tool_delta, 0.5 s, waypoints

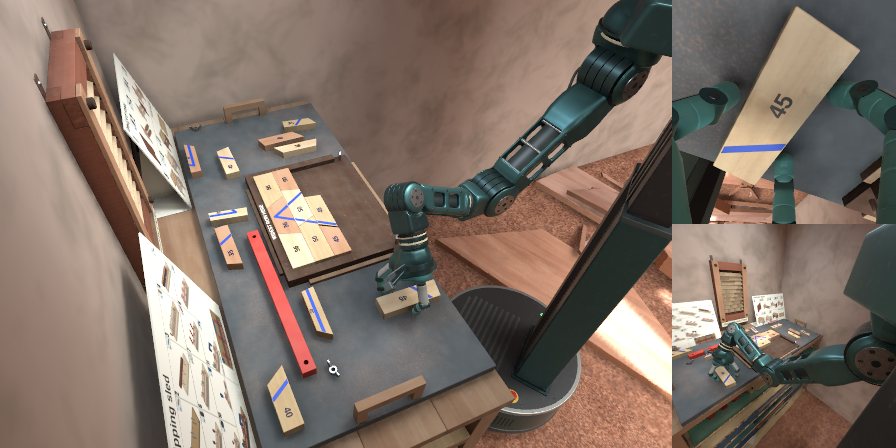R 165 827 578, 0 100 0, -36 0 93, 77, tips 0 -47 153, 40 23 153, -41 23 152. Base. Camera 872, 0 72 69, 100 -1 0

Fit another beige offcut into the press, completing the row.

R500500500500500500478t500512498i488493498m511494499
